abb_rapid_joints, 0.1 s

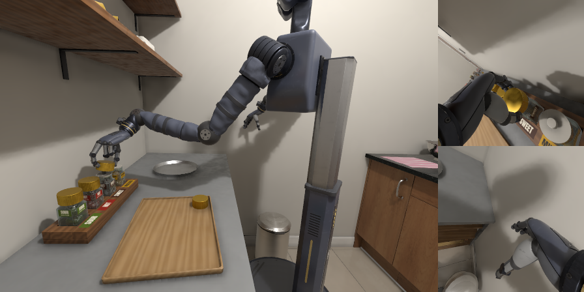R joints 102 85 -129 125 39 -44 63, 441 -360 221, 0 0 -100, 100 0 0, 96, tips 15 -12 123, 21 106 124, 4 106 125, -13 107 122, -28 104 102. L joints 31 13 21 69 -47 -84 69, 527 582 159, -2 23 -97, 11 -97 -23, 52, tips 15 -10 124, 24 -78 125, 7 -77 125, -10 -43 56, -22 -42 51. Torso joints 883. Base. Camera -249 866 395, 61 -76 -22, -78 -63 2
T_ROB_R: MoveAbsJ [102.3,85.4,-129.3,125.0,39.1,-44.0,63.1], vmax, fine, tool0;
T_ROB_R: g_MoveTo 96.0;
T_ROB_R: Set_thumb [15.0,-12.0,123.1];
T_ROB_R: Set_index [21.1,105.6,124.2];
T_ROB_R: Set_middle [4.0,106.3,125.3];
T_ROB_R: Set_ring [-12.5,106.7,121.6];
T_ROB_R: Set_little [-28.1,104.4,102.2];
T_ROB_L: MoveAbsJ [30.6,13.5,20.6,69.1,-46.7,-84.5,69.0], vmax, fine, tool0;
T_ROB_L: g_MoveTo 52.2;
T_ROB_L: Set_thumb [15.4,-10.5,124.5];
T_ROB_L: Set_index [24.0,-78.0,125.0];
T_ROB_L: Set_middle [6.6,-77.4,125.3];
T_ROB_L: Set_ring [-10.0,-43.2,55.6];
T_ROB_L: Set_little [-21.8,-41.6,50.9];
Set_torso [882.8];
Set_base [0.0,0.0,0.0];

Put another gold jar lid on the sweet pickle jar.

T_ROB_R: MoveAbsJ [102.3,85.4,-129.3,125.0,39.1,-44.1,63.1], vmax, fine, tool0;
T_ROB_L: MoveAbsJ [30.4,13.4,20.7,68.7,-46.6,-84.0,69.4], vmax, fine, tool0;
T_ROB_L: g_MoveTo 37.8;
T_ROB_L: Set_thumb [16.5,-33.4,121.1];
T_ROB_L: Set_index [22.7,-67.6,123.3];
T_ROB_L: Set_middle [6.4,-64.9,122.1];
T_ROB_L: Set_ring [-10.3,-42.6,55.7];
T_ROB_L: Set_little [-21.4,-41.6,50.9];
Set_base [0.0,0.1,0.0];
